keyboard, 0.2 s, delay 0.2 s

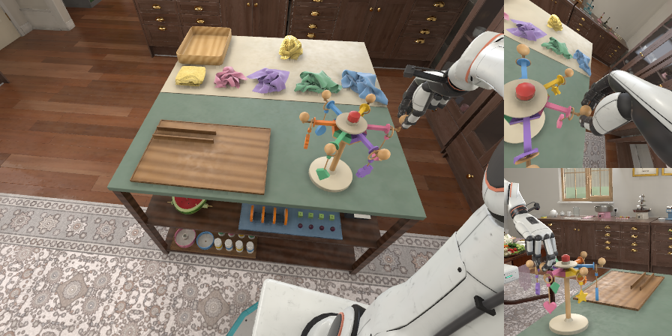R 463 495 573, -1 100 1, 35 -1 94, 22, tips 21 47 176, 34 90 177, 9 90 177, -14 61 80, -31 59 72. Base. Camera 1588, 0 79 62, 100 0 0

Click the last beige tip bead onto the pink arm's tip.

> x15 thumb 1 5 -2 index -1 -2 0 middle 0 -2 0
